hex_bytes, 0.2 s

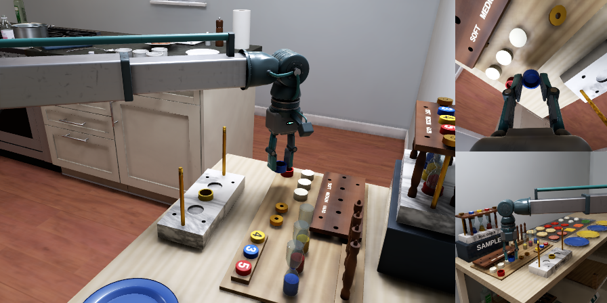R 132 411 807, 0 100 0, -92 0 -40, 32. Base. Camera 488, 1 43 90, 100 -1 0

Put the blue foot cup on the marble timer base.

84CA3078F804800839C04800800800
